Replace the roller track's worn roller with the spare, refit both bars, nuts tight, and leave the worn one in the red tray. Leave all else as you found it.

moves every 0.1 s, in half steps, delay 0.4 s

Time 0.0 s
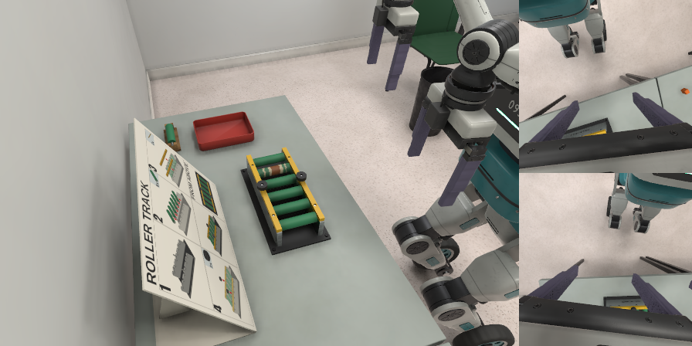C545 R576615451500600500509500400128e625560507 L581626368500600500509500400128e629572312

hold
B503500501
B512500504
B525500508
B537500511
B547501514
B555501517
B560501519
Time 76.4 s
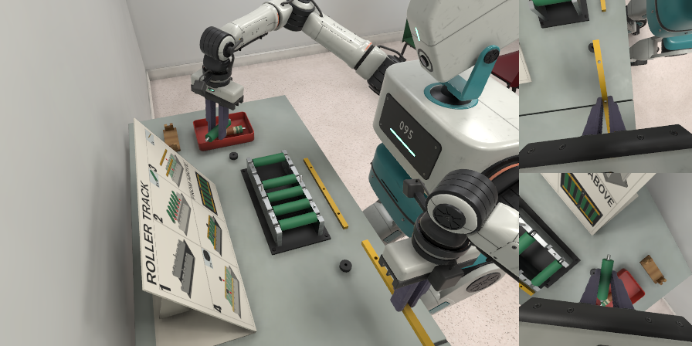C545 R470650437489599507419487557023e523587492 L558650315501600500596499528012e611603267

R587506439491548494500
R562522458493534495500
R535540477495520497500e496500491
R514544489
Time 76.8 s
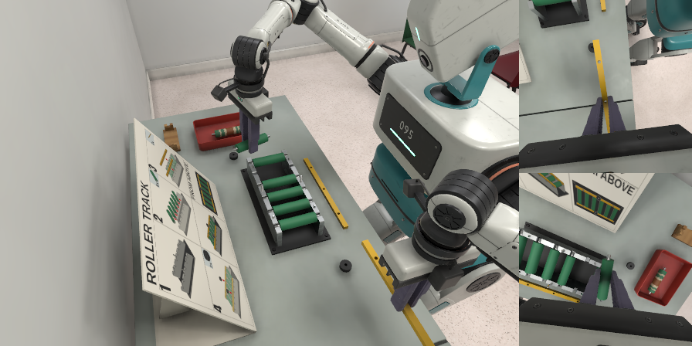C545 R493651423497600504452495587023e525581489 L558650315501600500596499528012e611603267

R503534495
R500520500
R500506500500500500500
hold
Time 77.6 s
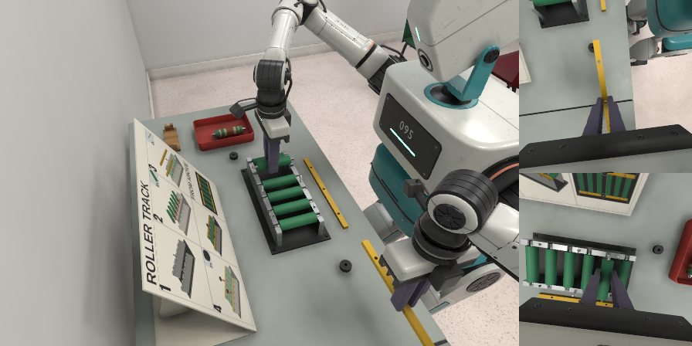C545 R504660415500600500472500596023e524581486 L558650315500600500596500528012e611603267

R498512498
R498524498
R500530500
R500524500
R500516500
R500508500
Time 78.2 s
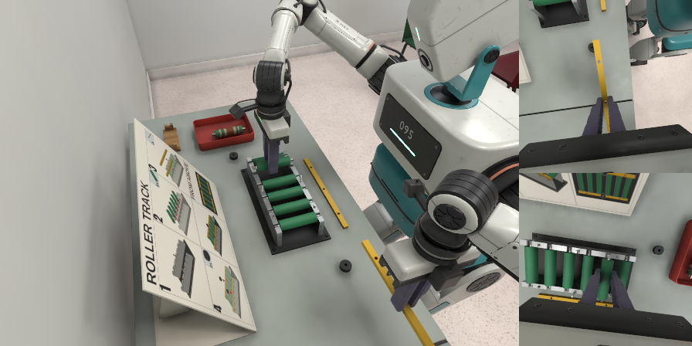C545 R504661415500600500472500596023e524581486 L558650315500600500596500528012e611603267

hold
hold
hold
R500500500500500500510
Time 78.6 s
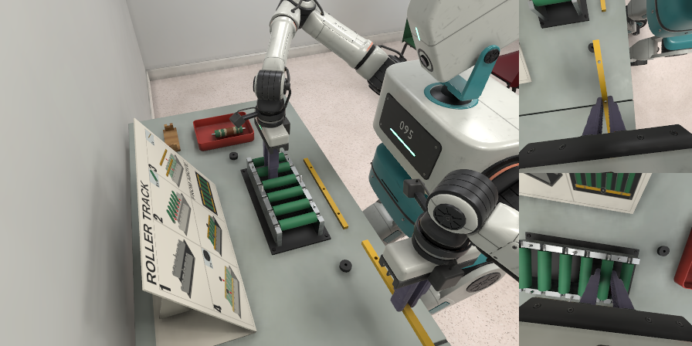C545 R504666415500600500472500596023e522583486 L558650315500600500596500528012e611603267

hold
hold
hold
R500490500
R500472500
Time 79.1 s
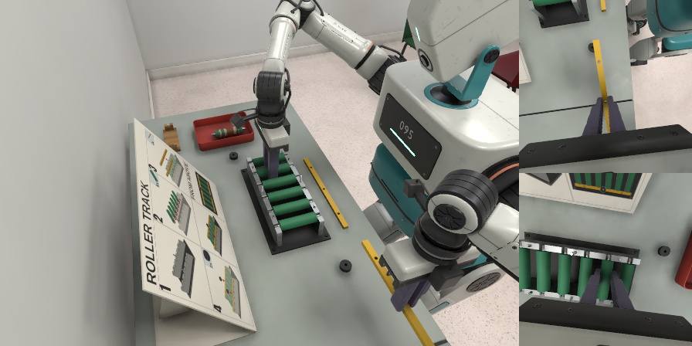C545 R504667415500600500472500596024e522583486 L558650315500600500596500528012e611603267

R502448500
R504428499500496500500
R516432497500478500496e518474501
R537458493500454500500
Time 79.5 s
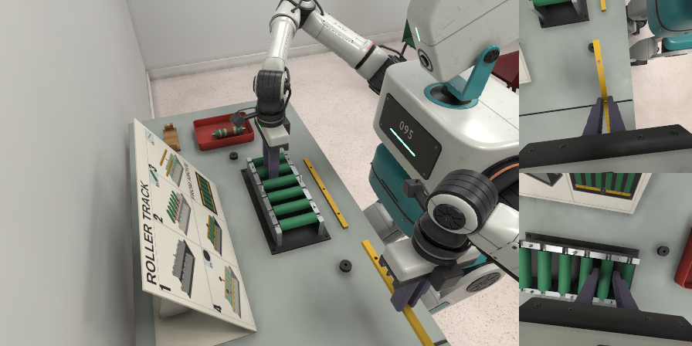C545 R504665415500600500472500596033e522583486 L558650315500600500596500528012e611603267

R557482490502430500500
R572496485502408500500
R580502483500396498500
R582502483500394498500e492504489
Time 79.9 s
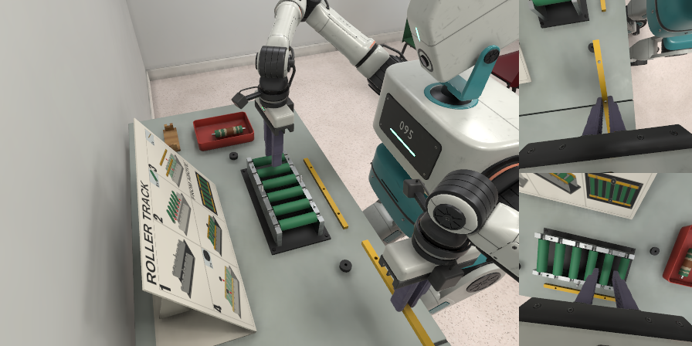C545 R506652414500600500461500592033e526578487 L558650315500600500596500528012e611603267

R582512483500398498500e491502481
R578530484500402498500
R563550488500420498500
R541566492500448498500
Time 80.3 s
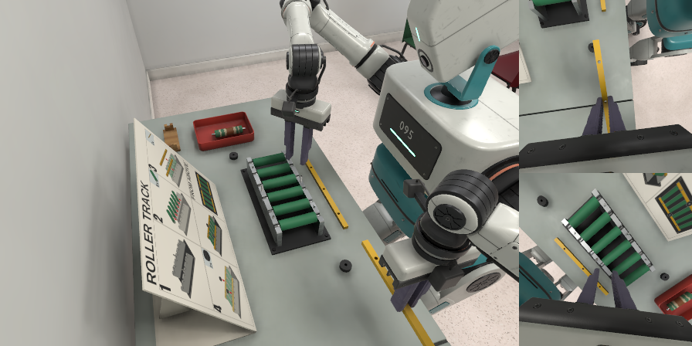C545 R522651411500600500410499545029e525579486 L558650315500600500596500528012e611603267

R524562496500472498500
R510546498
R502528500
R498514500500500500500
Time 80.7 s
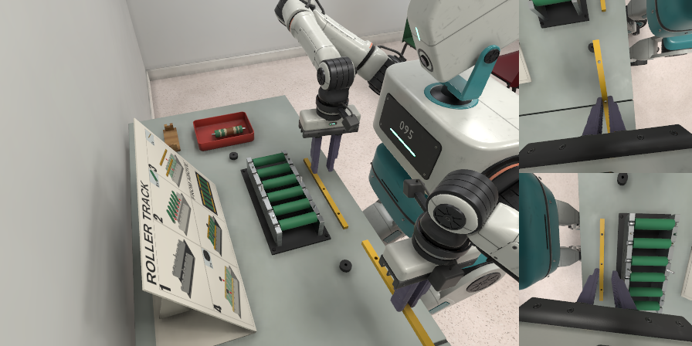C545 R538659408499600500402499480029e522581481 L558650315500600500596500528012e611603267

R498506498
hold
R500500500
hold
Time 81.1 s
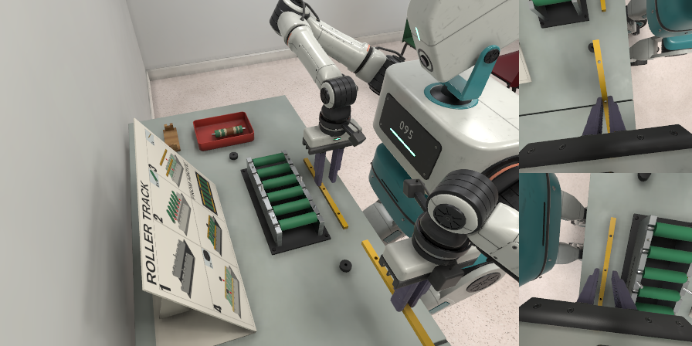C545 R540668408500600500404500472029e518586478 L558650315500600500596500528012e611603267

hold
R502516502e500500498
R502530502
R502536502500502500500
R502532500
R500520500
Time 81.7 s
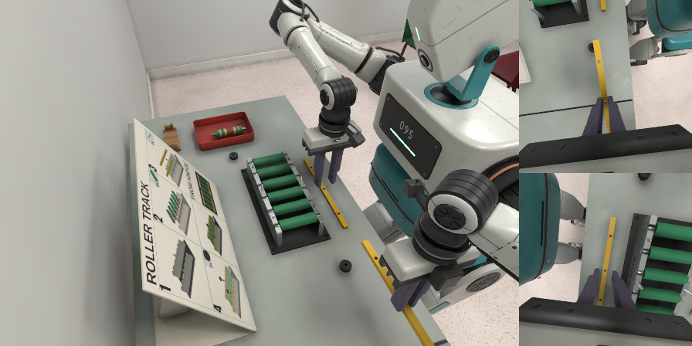C545 R539668407500600500404500472029e518586478 L558650315500600500596500528012e611603267

R500506500
hold
R500500500500500500470
hold
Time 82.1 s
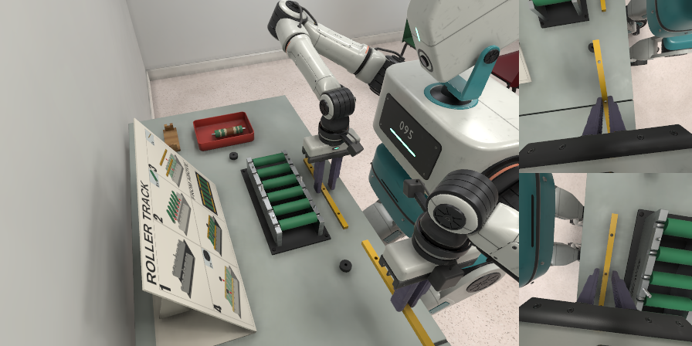C545 R540675408500600500404500473029e516589476 L558650315500600500596500528012e611603267

hold
hold
hold
hold
hold
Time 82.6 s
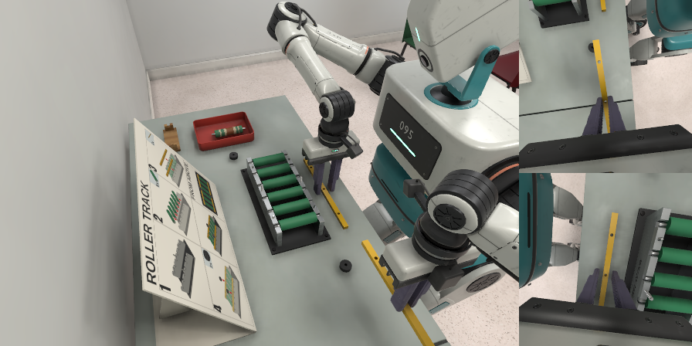C545 R540676408500600500404500473029e516589476 L558650315500600500596500528012e611603267

hold
R500478500
R498454500
R489420496
R474398493e524462518
R442406484e518472507
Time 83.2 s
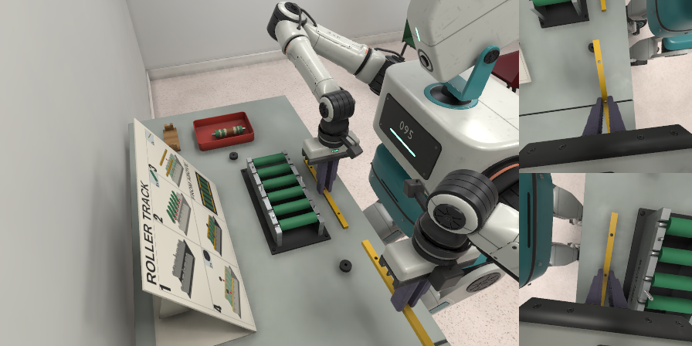C545 R540676408500600500404500473012e516589476 L558650315500600500596500528012e611603267

R410432474e502492491
R388464466e489506476
R380488465
R382500467
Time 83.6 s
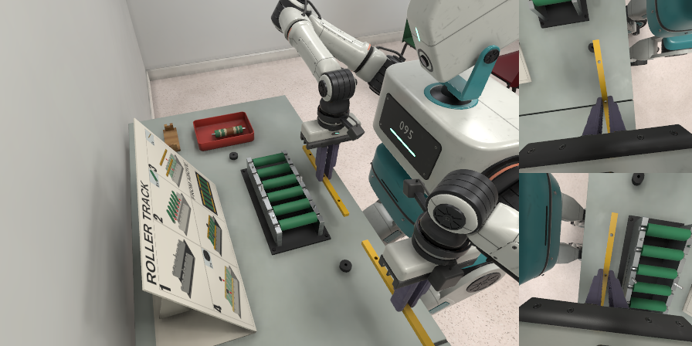C545 R537660407500600500404500473012e520583479 L558650315500600500596500528012e611603267

R395502470
R427504481499498504500
R459506489
R483514495
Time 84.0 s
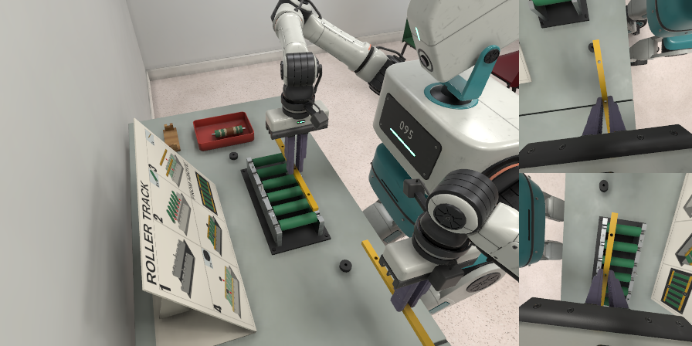C545 R515650400501600500404501473012e518584475 L558650315500600500596500528012e611603267

R496522499
R500516500
hold
hold
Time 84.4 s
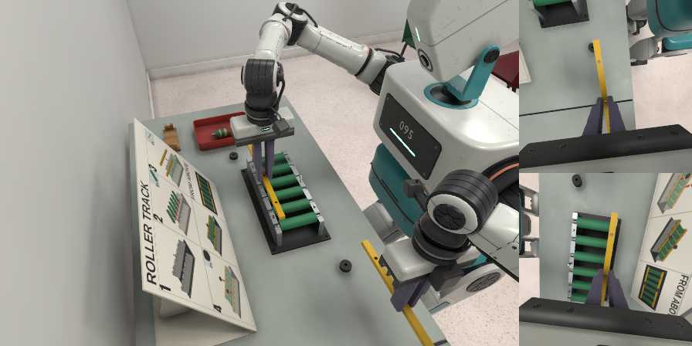C545 R498651396500600500404500472012e516587469 L558650315500600500596500528012e611603267

R500506500
R500512500
R500516500
R500514500
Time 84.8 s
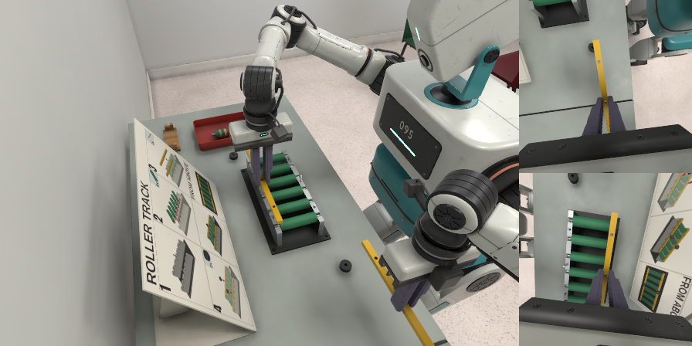C545 R498654396500600500404500472012e515589469 L558650315500600500596500528012e611603267

hold
hold
hold
R500508500
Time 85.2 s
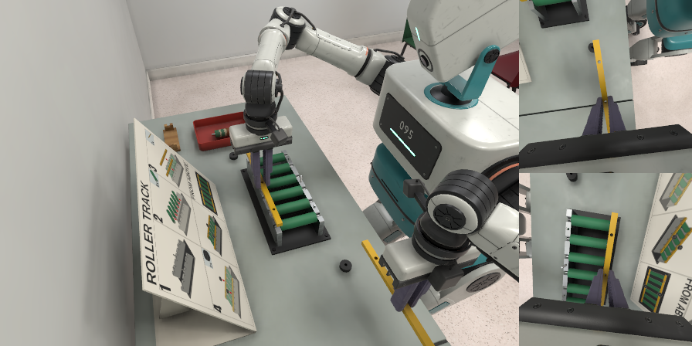C545 R498656395500600500404500472012e515590469 L558650315500600500596500528012e612603267

R500518500
R500522500
R500518500e500500498
hold
R502502498
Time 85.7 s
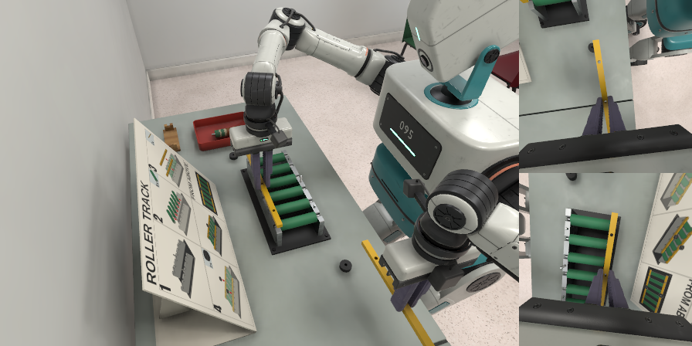C545 R498658395500600500404500472012e514590469 L558650315500600500596500528012e612603267

hold
hold
R500502500
R500504500500500498514
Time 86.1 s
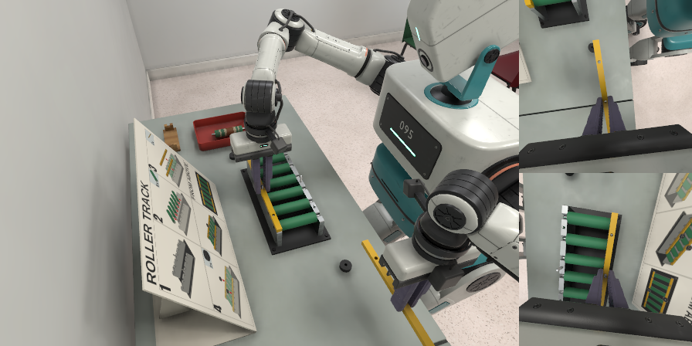C545 R498661396500600500404500472012e514591469 L558650315500600500596500528012e611603267

hold
hold
hold
R500496500 L498498502
R500476502 L493498518
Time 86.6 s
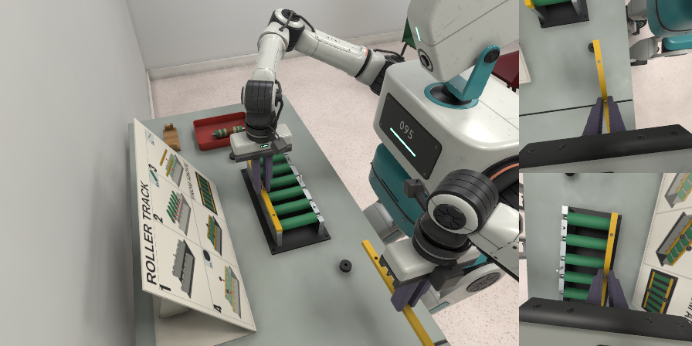C545 R498661395500600500404500472012e514591468 L558650315500600500596500528012e612603267

R497456505500496500516 L485500539
R489448520500480502500 L471500572
R481454542500460500500 L458498601e407434537
R469472573500434500500 L452498616e394428556
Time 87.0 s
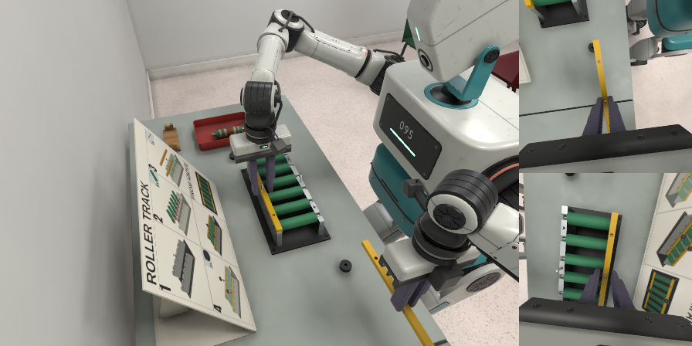C545 R498661395500600500404500472026e514591469 L558650315500600500596500528012e611603267

R457490597500412500500 L451498623e395436568
R453500608500400500500 L451500623e397448580
R451506611502398500500 L451500623e402456589
R451518609502396500500 L449498623e410464598
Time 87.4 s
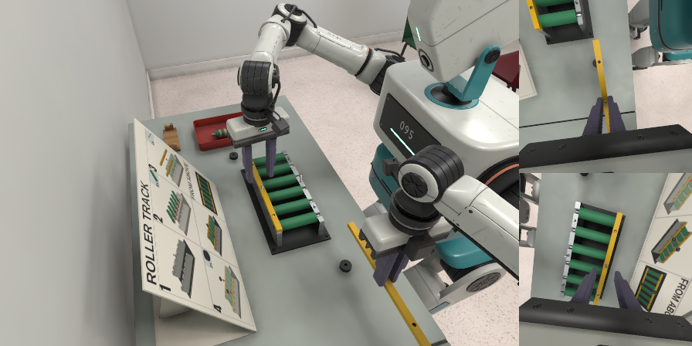C545 R496651400500600500410500457042e516589472 L552650330501600499596499528012e597593272

R452536604502400500500 L449498623
R459558589502416500500 L449500623
R469570567502436500500 L451500621
R484558537500462502500 L452498616e449494613
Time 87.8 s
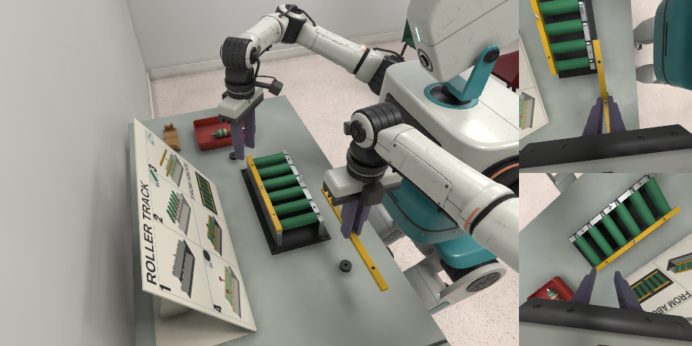C545 R486650423500600499459499409042e518595490 L542650357501600499596499528012e574580290

R495538515500484502500 L453498610
R498520502 L464500584
R498510500 L477506553
R500504498 L488516523
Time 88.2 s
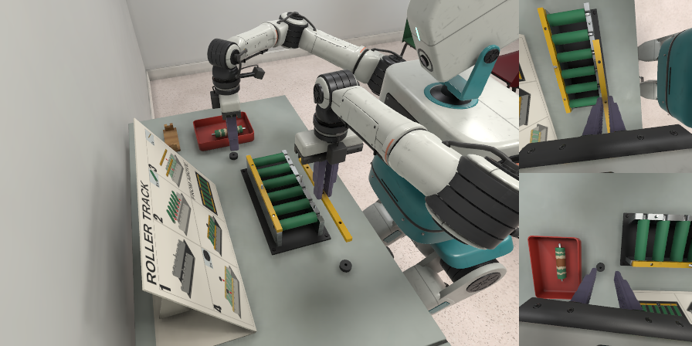C545 R477662442501600500521500402042e522605501 L531650383501600499596499528012e557577314

R502502500 L495524507
L498516500
R500500500
hold
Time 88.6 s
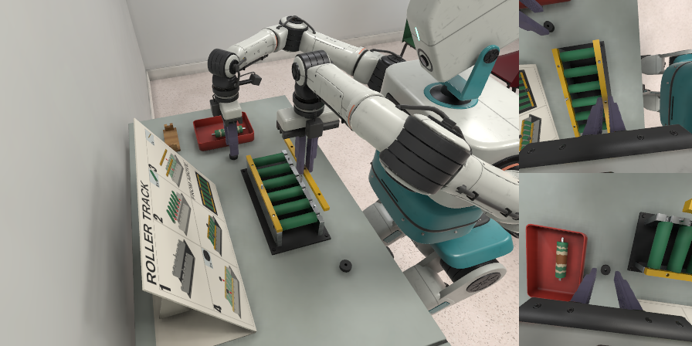C545 R476668444500600500528500404042e522607503 L524650402501600500596499528012e550578332

hold
R500516500 L500506500
R502532502e500504502 L498512500
R502538502 L498514500
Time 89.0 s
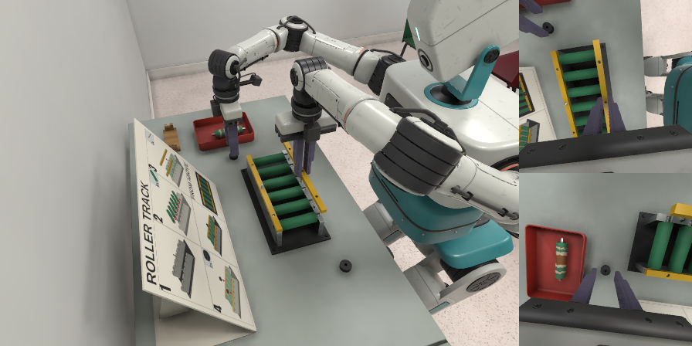C545 R476668444500600500528500404042e522607503 L523654403500600500596500528012e549579332

R500534500 L500512500
R500522500
L500502498
hold
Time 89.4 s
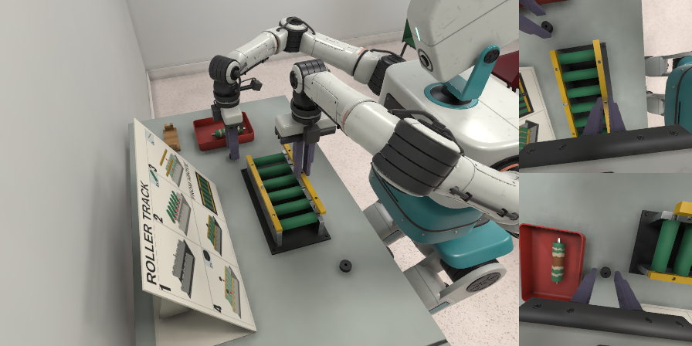C545 R476672444500600500528500404042e522608503 L523656403500600500596500528012e549579332

R500500500500500500460
R500500500500500500460
R500500500500500500460
hold
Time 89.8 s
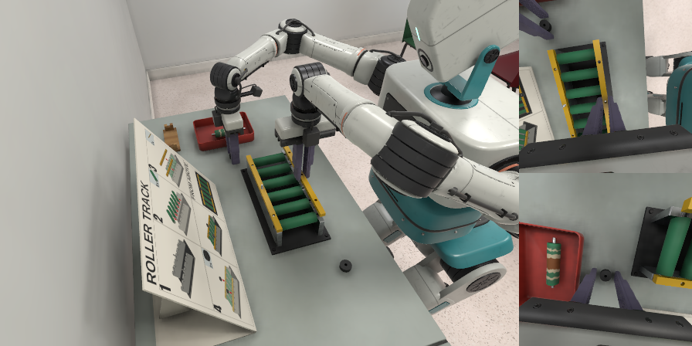C545 R476676444500600500528500404042e522610504 L523657402500600500596500528012e548580332

R500500500500500500474
hold
hold
hold
hold
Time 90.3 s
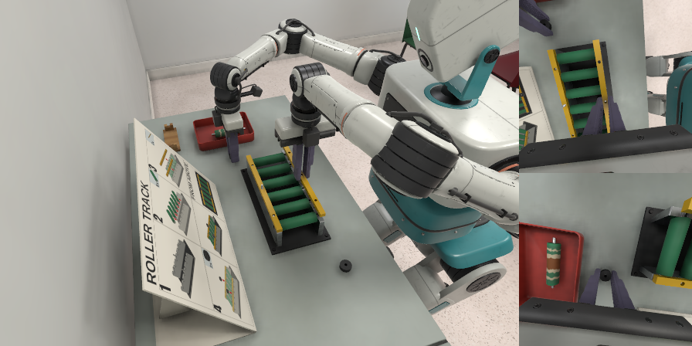C545 R476676444500600500528500404025e522610504 L523657402500600500596500528012e548580332

hold
L500508500
L500518500
L500522500
L500518500
L500510500
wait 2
L500502500500500500514
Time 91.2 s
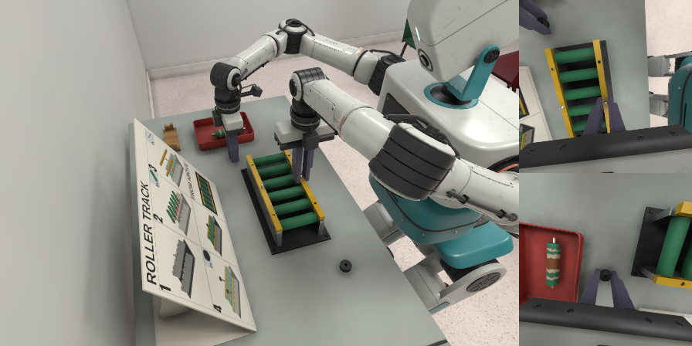C545 R476676444500600500528500404025e522610504 L523660402500600500596500528012e548581332

hold
hold
hold
hold
hold
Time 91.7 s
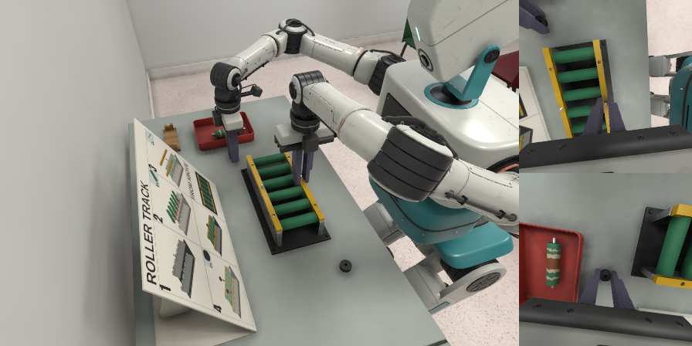C545 R476676444500600500528500404025e522610504 L523661402500600500596500528012e547582332

R500488500 L502488500
R500466500 L502464500500498500500
R504436491500496500500 L506450487500486500516
R510404476500490500500 L514452463500468500500
R523394447502476500500 L524466433500446500500e543460443
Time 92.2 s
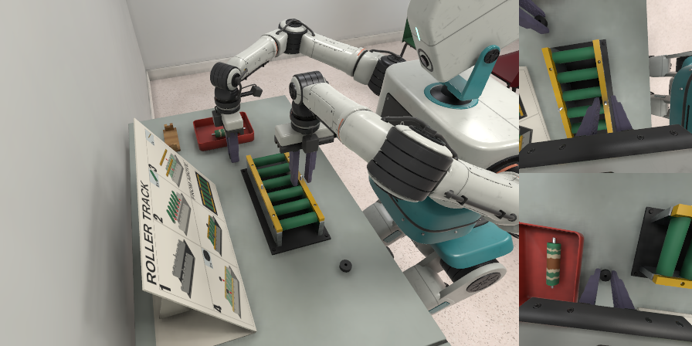C545 R476676444500600500528500404025e522610504 L523661402500600500596500528026e547582332

R539408412502460500500 L535484404500422500500
R549440389500450500500e475460429 L542496387500406500500
R553474380500446498500e474470423 L546500382500402498500
R555494380500446498500 L546506382500402498500
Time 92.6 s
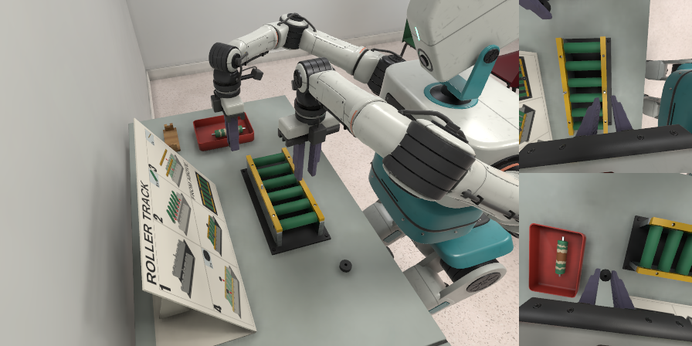C545 R478660440500600499533500406025e522605502 L525652397500600500590500544035e551577329

R553502380500446500500 L546520382498400498500
R546504396498454500500 L541542393498408498500e577502431
R533506425498466498500 L532566411498426498500e555512447
R518516456498480498500 L523568439498450498500e526516467
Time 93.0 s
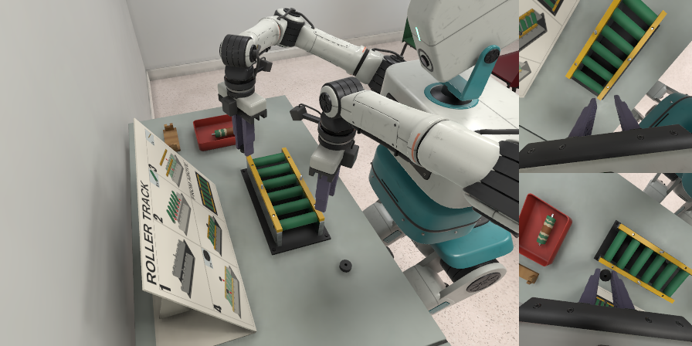C545 R489649416500600501566500425025e517596487 L534651372500600501540499592042e566570309

R507528482 L511552470498474498500e503510485
R502526498 L502532491
L500516500
L500506498
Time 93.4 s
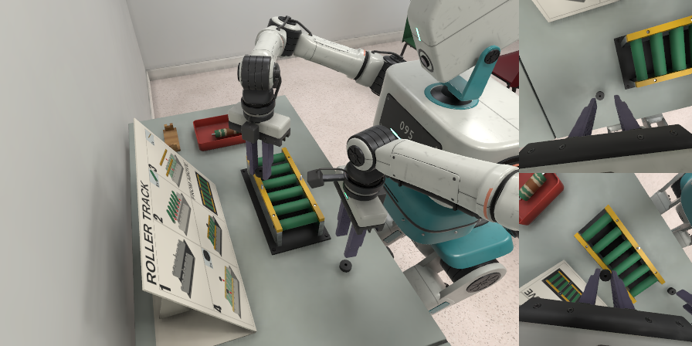C545 R497650396500600500586500449025e512595469 L542662351500600501479499598042e582570292

L500502498
L500502500
hold
hold
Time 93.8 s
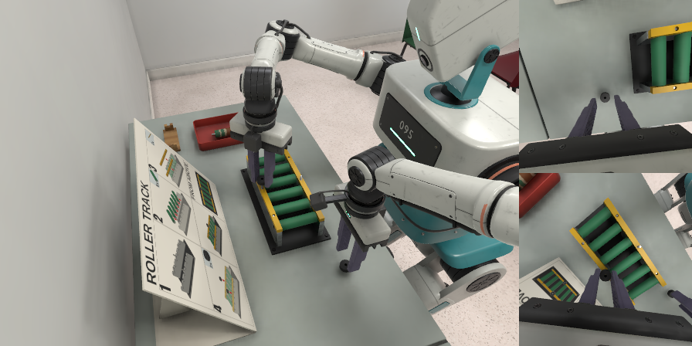C545 R498654395500600500587500450025e512597468 L543668349501600500472500596042e582572291

hold
R498506500 L500516500
R498512502500498500500 L500532500
R500516502 L500538500
R500514500 L502534500e483516497
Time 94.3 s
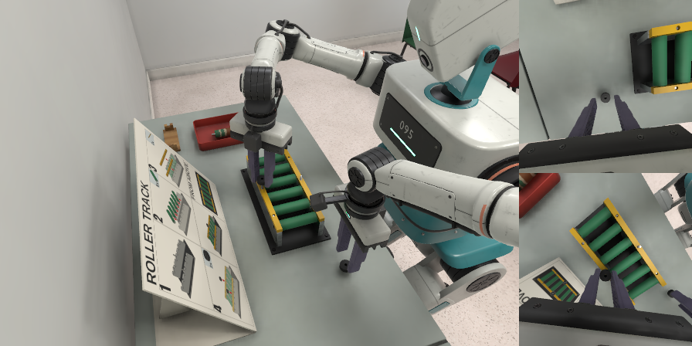C545 R498654395500600500587500450025e512597468 L543668349500600500472500596042e582572291

R500508500 L500520500e491514494
hold
hold
L500500500500500500460
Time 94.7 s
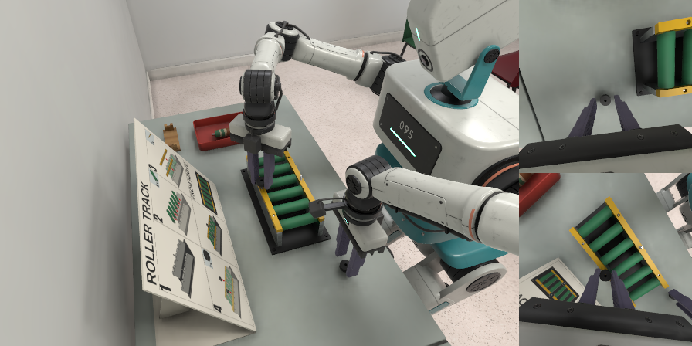C545 R498656395500600500587500451025e511598469 L543673349501600500473500596042e579574291

L500500500500500500460
L500500500500500500460
hold
L500500500500500500464
hold
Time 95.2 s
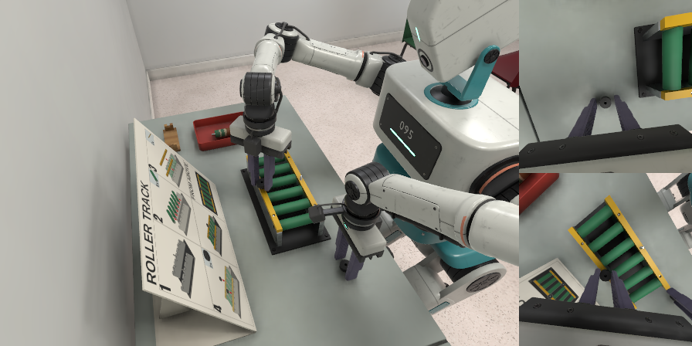C545 R498657395500600500587500451025e511599469 L543676349500600500473500596042e578576290

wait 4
R500506500
R500510500500508500500
R500508500500546500500
R500504500500588500500e504484501
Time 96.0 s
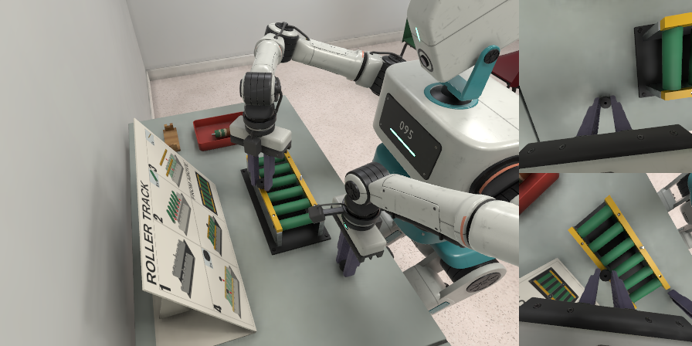C545 R498657395500600500587500451025e511599469 L543676349500600500473500596025e578576290

R500504500500608500500
R500504500500610500500
R500504500500610500500
R500504500500612500500e508478501
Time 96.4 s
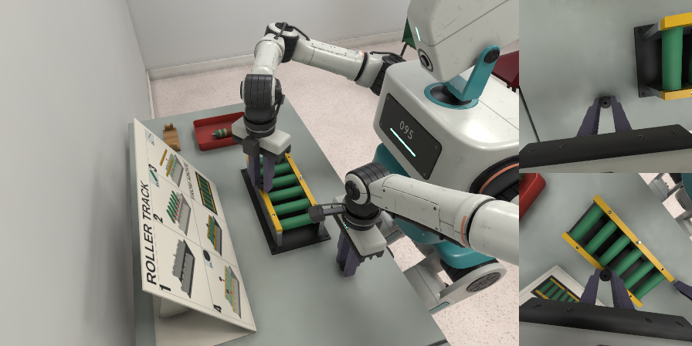C545 R498658395500600500573500432025e511599469 L543676349500600500473500596025e578576290

R500504500500612500500 L500500500
R500504500500610500500
R500504500500610500500
R500504500500610500500
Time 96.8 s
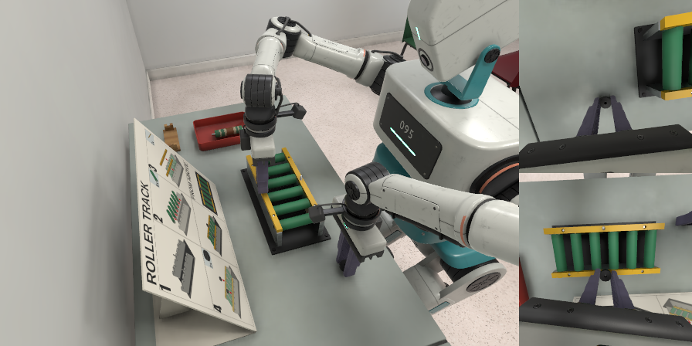C545 R498658395500600500498500400025e512596469 L543676349500600500473500596025e577575290

R500504500500610500500e509478496
R500504500500610500500
R500504500500612500500
R500504500500610500500
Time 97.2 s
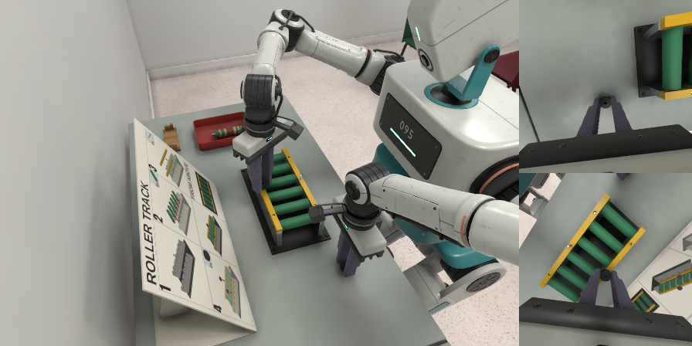C545 R498658395500600500425500434025e514591469 L543676349500600500473500596025e578576290

R500504500500610500500e511476494
R500504500500610500500
R500504500500610500500
R500504500500610500500e513474492
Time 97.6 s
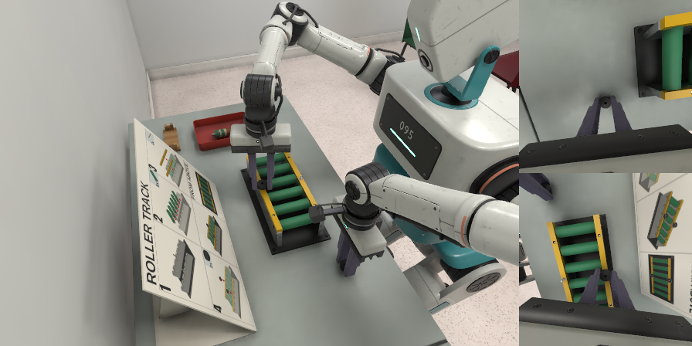C545 R498658395500600500401500512025e516587468 L543676349500600500473500596025e578576290

R500504500500612500500
R500504500500612500500
R500504500500610500500
R500504500500610500500e520472486
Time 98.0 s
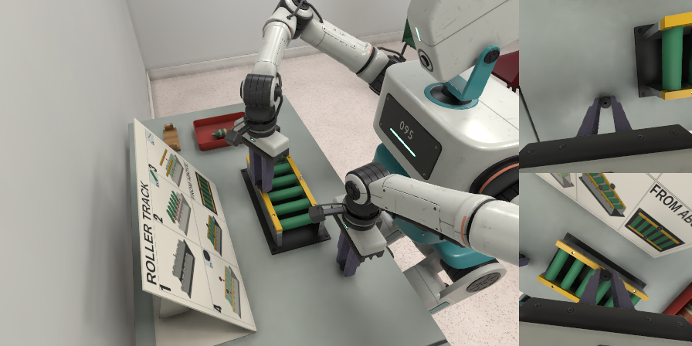C545 R498658395500600500442500581025e518582467 L543676349500600500473500596025e578576290

R500504500500610500500
R500504500500610500500
R500504500500610500500
R500504500500602500510e523472480
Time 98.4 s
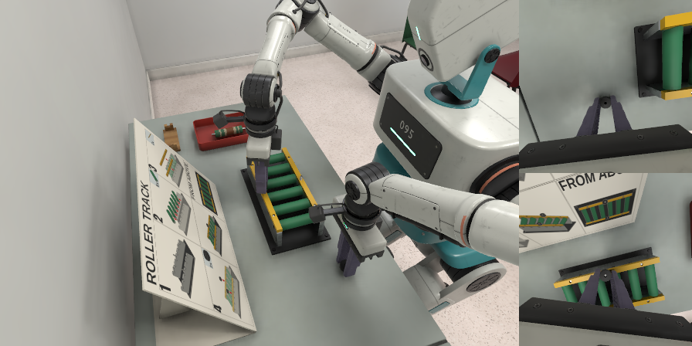C545 R498658395500600500522500598025e521576465 L543676349501600500473500596025e577575290

R500504500500564500509
hold
hold
R498500500500500500500
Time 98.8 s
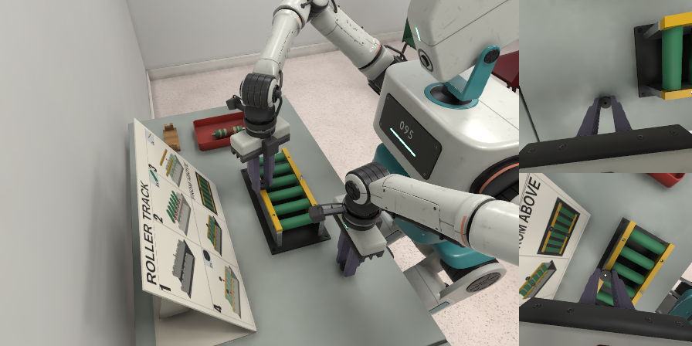C545 R498658395500600500587500550025e526570462 L543676349500600500473500596025e578576290

R500500500
hold
R500500500
hold
